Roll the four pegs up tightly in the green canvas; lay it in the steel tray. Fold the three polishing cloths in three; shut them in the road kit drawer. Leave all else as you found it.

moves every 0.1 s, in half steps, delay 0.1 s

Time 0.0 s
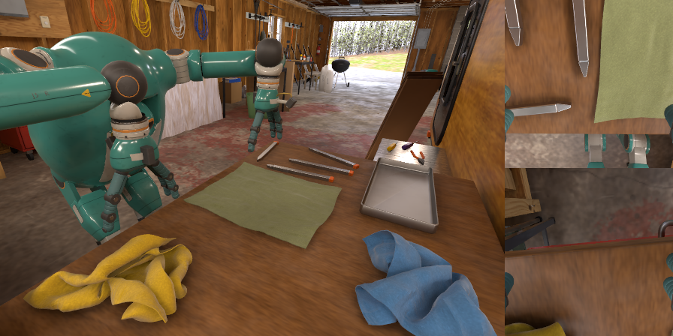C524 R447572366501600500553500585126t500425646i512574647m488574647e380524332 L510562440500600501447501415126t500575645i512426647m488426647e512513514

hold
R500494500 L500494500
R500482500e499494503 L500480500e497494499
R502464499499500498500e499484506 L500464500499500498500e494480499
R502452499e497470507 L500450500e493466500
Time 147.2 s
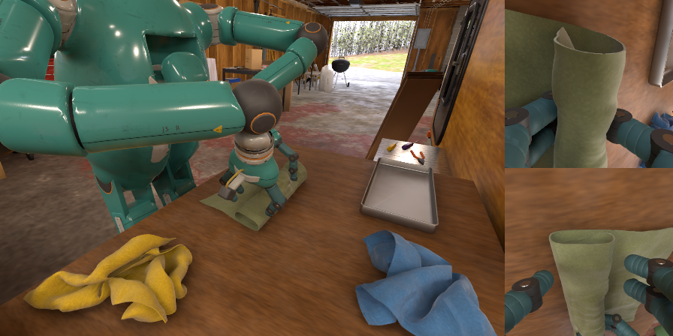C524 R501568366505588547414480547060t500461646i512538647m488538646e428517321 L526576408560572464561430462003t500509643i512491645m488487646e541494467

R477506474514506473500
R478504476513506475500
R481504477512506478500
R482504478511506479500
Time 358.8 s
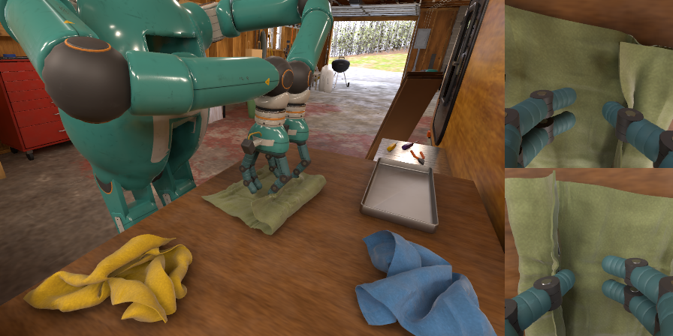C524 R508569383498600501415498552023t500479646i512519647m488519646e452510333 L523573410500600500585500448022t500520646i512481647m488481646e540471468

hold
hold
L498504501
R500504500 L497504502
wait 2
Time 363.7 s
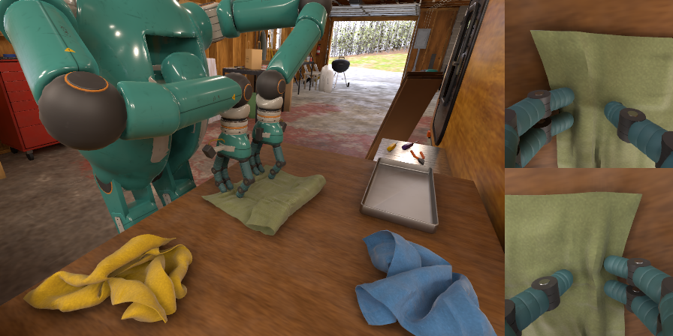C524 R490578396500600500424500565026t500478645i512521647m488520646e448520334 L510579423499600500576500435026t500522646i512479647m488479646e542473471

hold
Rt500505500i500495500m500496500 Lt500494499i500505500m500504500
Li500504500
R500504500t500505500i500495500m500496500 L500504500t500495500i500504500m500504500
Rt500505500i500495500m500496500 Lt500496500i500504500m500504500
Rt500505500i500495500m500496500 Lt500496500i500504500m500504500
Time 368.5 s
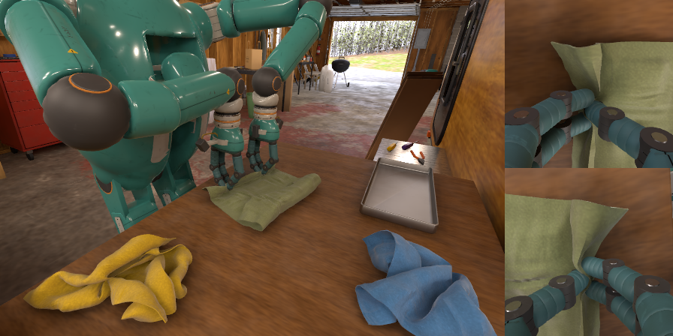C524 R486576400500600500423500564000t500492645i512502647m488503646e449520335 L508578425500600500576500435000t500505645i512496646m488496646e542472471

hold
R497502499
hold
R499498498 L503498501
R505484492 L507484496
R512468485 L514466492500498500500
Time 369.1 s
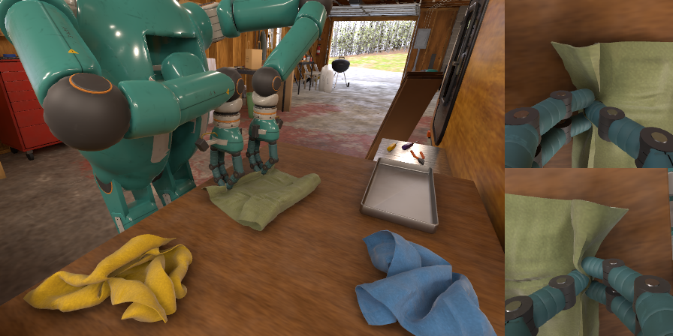C524 R486576400500600500423500564000t500492645i512502647m488503646e449520335 L508578425500600500576500435000t500505645i512496646m488496646e542472471

R517458482 L518456487
R519456481 L519454486
R517458482 L521456485500500500500e495466510
R517458482 L521458485e494468509
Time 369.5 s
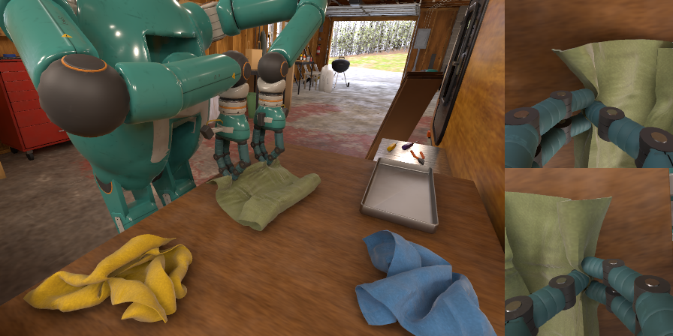C524 R490567396500600500423500564000t500492645i512502647m488503646e450515333 L511568422500600500577500436000t500505645i512496646m488496646e541466474

R520460478 L523460484
R523462476 L526462481
R526466474 L530466477
R530470472498502501500 L532468476
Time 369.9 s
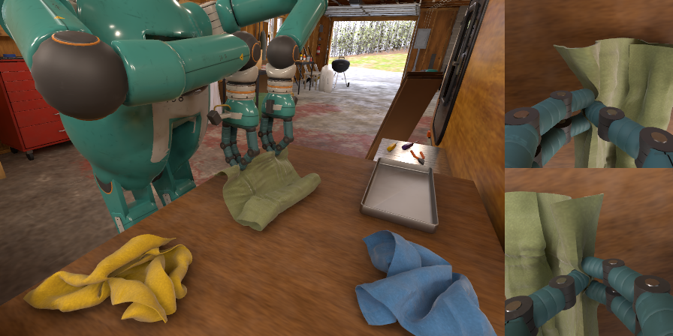C524 R495558392500600500423500564000t500492645i512502647m488503646e451509332 L516560418500600500576500436000t500505645i512496646m488496646e540461475

R530474469 L534472474
R532476468 L535476473
R534482467 L536482471
R536486466 L538486470
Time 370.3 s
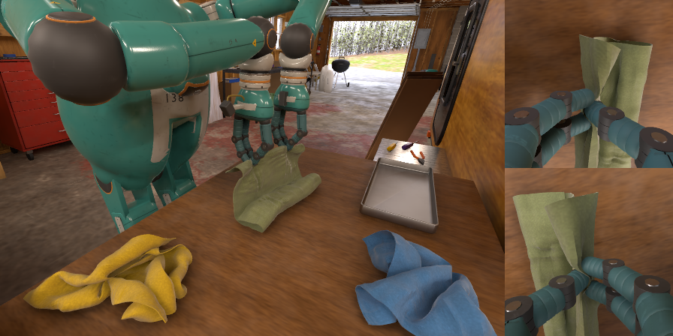C524 R502553386500600500424500565000t500492645i512502647m488503646e452504331 L523554412500600500576500436000t500505645i512496646m488496646e539459475

R536490466500500500500 L539490471
R532494468 L537494472
R521498480 L524496482
hold
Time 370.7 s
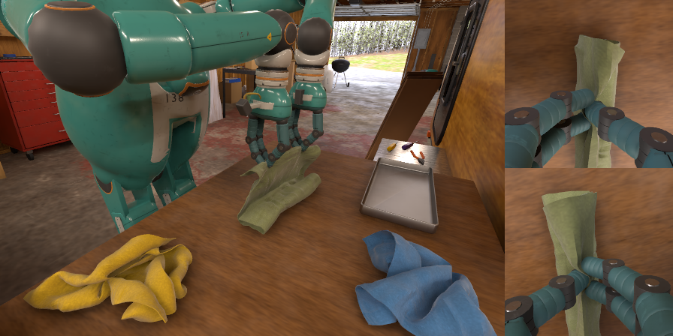C524 R509551380500600500424500565000t500492645i512502647m488503646e453502331 L531553406500600500576500436000t500505645i512496646m488496646e539461472

hold
hold
R500500496
hold
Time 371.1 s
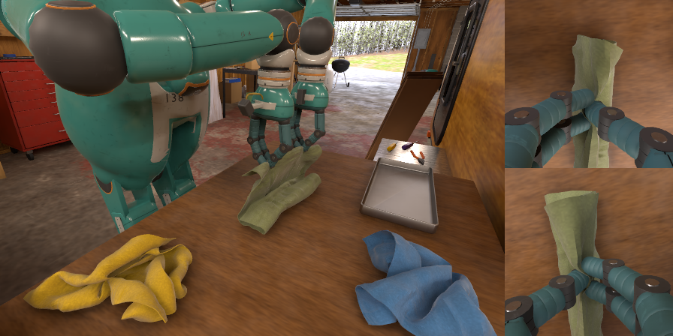C524 R509551380500600500424500565000t500492645i512502647m488503646e453502331 L531552406500600500576500435000t500505645i512496646m488496646e539461472

hold
hold
R510494489 L508500495
R521490480 L519500488
R530490472 L526500481
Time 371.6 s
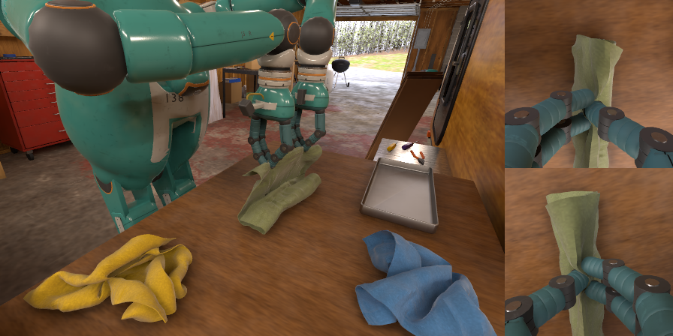C524 R510551379500600500424500565000t500492645i512502647m488503646e453501331 L531552405500600500576500435000t500505645i512496646m488496646e539461471

R534494467 L530500479
R536498466 L528502478
R532506468 L528508478
R529514470 L530514479
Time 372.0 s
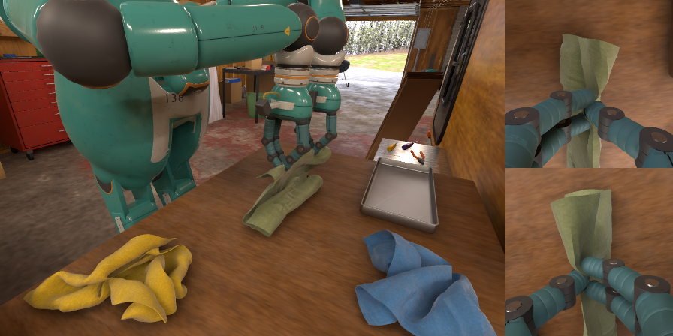C524 R516550374500600500424500565000t500492645i512502647m488503646e455500332 L536552401500600500576500435000t500505645i512496646m488496646e539464468

R527520471 L530520479
R526524474 L528524480
R525528475 L526526481
R523530476 L524528482m500521488
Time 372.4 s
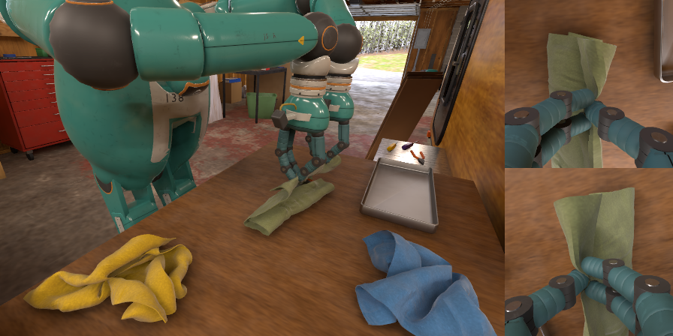C524 R523554368500600500424499565000t500492645i512502647m488503646e457501334 L543556396499600500576501435000t500505645i512496646m488496646e539469464

R521532477 L521530485
R518536479 L518534487
R514538482 L517534489
R512540485 L514538492
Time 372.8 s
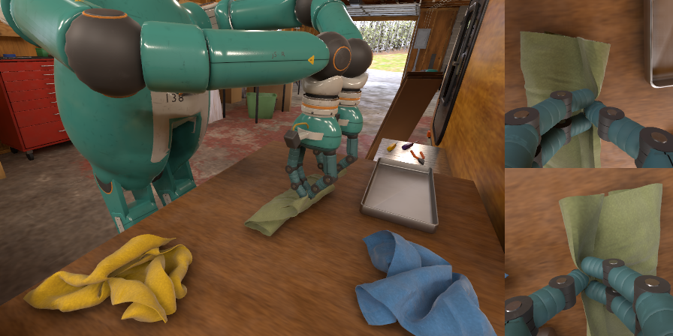C524 R528561364500600500424499565000t500492645i512502647m488503646e458503337 L547563392499600500576501435000t500505645i512496646m488496646e538475460

R509542488 L512538493
R505542490 L510540496e496522486
R502538492 L508536497
R500524493 L504522500
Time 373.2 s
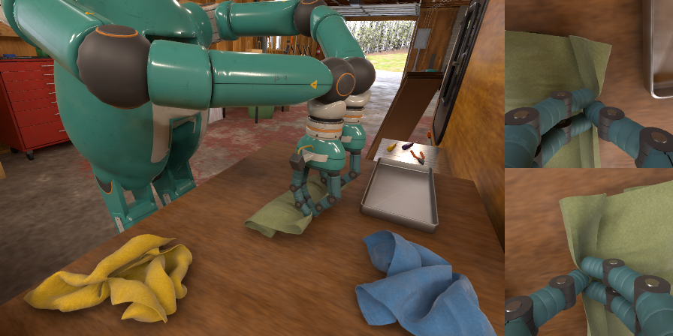C524 R530569362500600501424499565000t500492645i512502647m488503646e459507339 L549571390499600500576501435000t500505645i512496646m488496646e537481456

hold
hold
R498502497
hold
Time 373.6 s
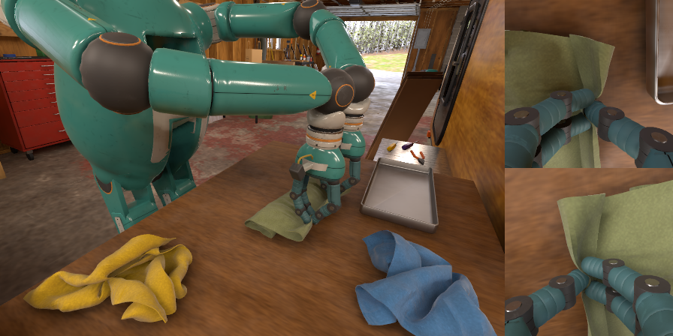C524 R531572362500600500424500565000t500492645i512502647m488503646e459509339 L549574390500600500576500435000t500505645i512496646m488496646e537482455

R500502496
R500504496 L504504502
R501506494 L504506502
R501510494 L504510502
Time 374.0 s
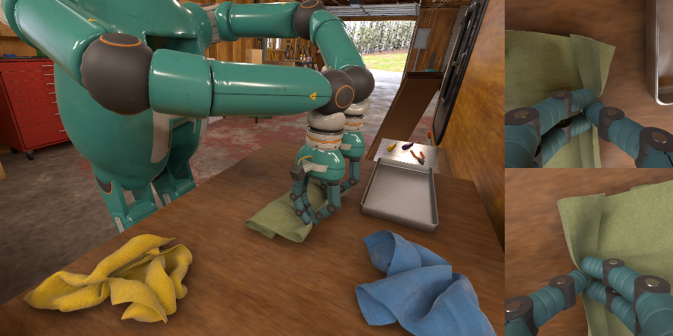C524 R531573362500600500424500565000t500492645i512502647m488503646e459509339 L549574390500600500576500435000t500505645i512496646m488496646e536483455

R501512494 L504512502
R502514492 L504512502
R502512492 L503512501
R500512493 L501512502
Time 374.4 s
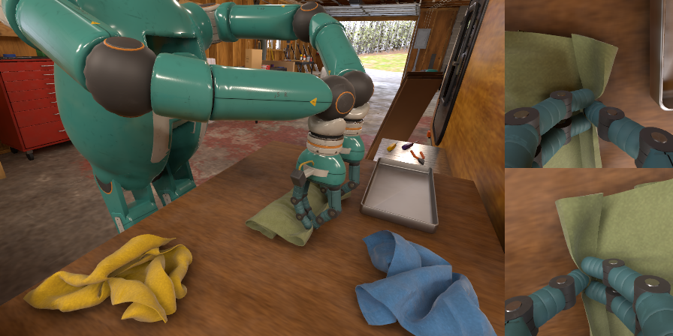C524 R531575361500600500424500565000t500492645i512502647m488503646e460510340 L549576390500600500576500435000t500505645i512496646m488496646e536484455

R500510493 L500510504
R501506494 L502506503
hold
hold
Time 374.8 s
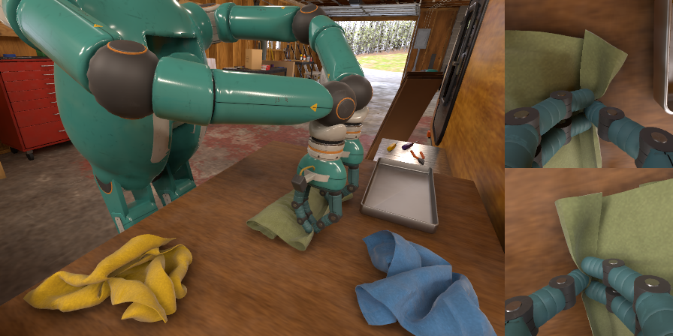C524 R532577361500600500424500565000t500492645i512502647m488504646e460511341 L549578390500600500576500435000t500505645i512496646m488496646e536485455

hold
R499502494t500525485i500481489m500482490 L504504502t500474484i500518490m500519490
R500504493t500515492i500491494m500491495 L506504501t500485492i500510495m500510495
R504504491t500495499i500510499m500509500 L506504499t500507499i500492500m500492500
R504502491t500489500i500516500m500514500 L508502497t500514500i500486501m500486501
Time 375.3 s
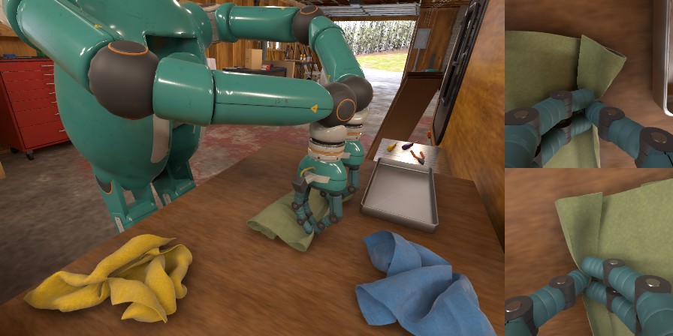C524 R532577361500600500424500565000t500492645i512503646m488504646e460511341 L550578389500600500576500435000t500505645i512496646m488496646e536486454

R505500490t500487501i500517501m500515501 L508502497t500516500i500484501m500484501
R507498493t500495501i500507501m500506501 L507498493t500506501i500494501m500495501
R507496496t500497500i500505500m500504500 L506494494t500504500i500495500m500496500
R507492496i500502500m500502500 L504492495
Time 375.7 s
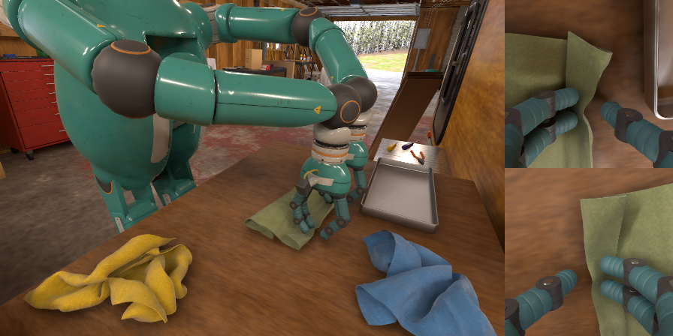C524 R533577359500600500424500565019t500481645i512517647m488517646e461511342 L551579389500600500576500436019t500519645i512483646m488483647e536487453

R505482497 L502482496i500498500
R502472499t500496500i500504500m500505500 L501472497t500504500i500496500m500496500
R498464504t500496500i500504500 L498464504t500504500i500496500m500495500
R492462510 L493464511m500496500
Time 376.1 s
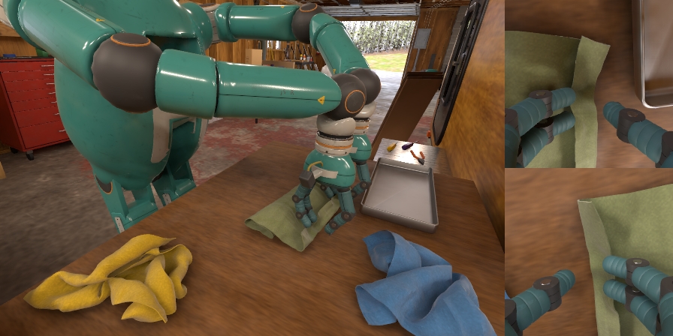C524 R534573358500600500424500565025t500478645i512521646m488521646e461509342 L552574388500600500576500435025t500522645i512480646m488480647e536485453

R491466512 L491464512
R491472512 L491472512
R494484509 L495484508
hold
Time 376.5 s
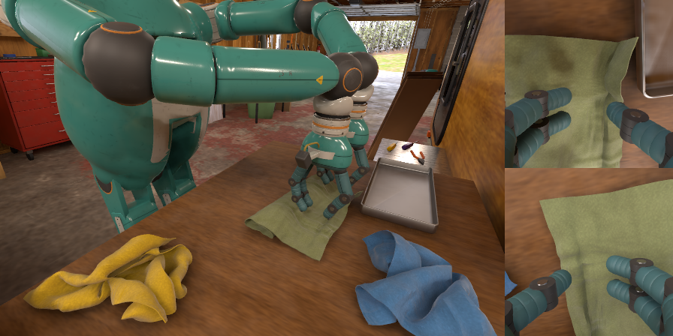C524 R532566361500600500424500565030t500476645i512523646m488523646e461506339 L550567391500600500576500435030t500524645i512477646m488477647e537479457

hold
R502500499
hold
R498500501t500495500i500505500m500504500 L498500501t500505500i500495500m500496500
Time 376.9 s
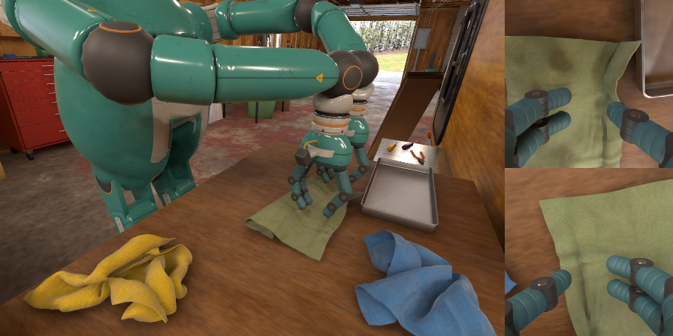C524 R532566361500600500424500565030t500476645i512523646m488523646e460506339 L550567391500600500576500436030t500524645i512477646m488477647e537478458

R491500508t500487500i500513500m500513500 L492500505t500513500i500487500m500487500
R482500516t500487500i500513500m500513500 L484500512t500513500i500487500m500487500
R473500524 L477500519
R467500530500498500500 L472502522500498500500
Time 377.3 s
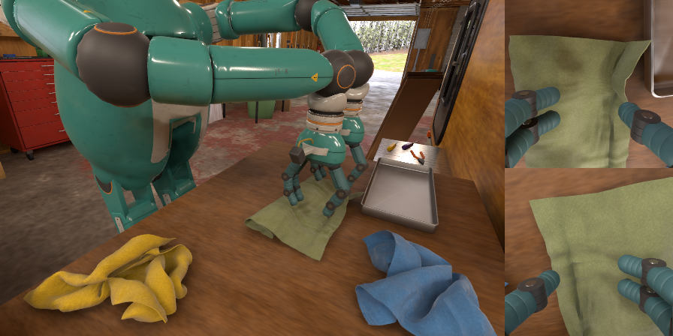C524 R529566363500600500424500565052t500465645i512534647m488534646e459506338 L548567393500600500576500435053t500536645i512466647m488466647e538477459

R463502535e484502486 L468500524i500498500
R461502536 L466500526
R463500535 L469500526
R463502532501498502500 L469504526500498500500
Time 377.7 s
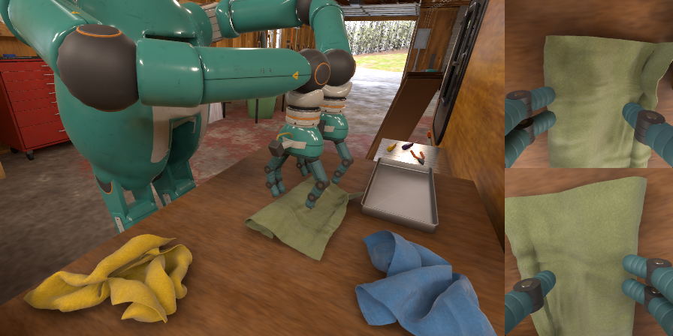C524 R521566371500600500423500564057t500463645i512536646m488536646e456507335 L541567398500600500577500436057t500538645i512464646m488464647e539473463

R473500524 L477500519
R480500517 L484500512
R489500509 L493500507
hold
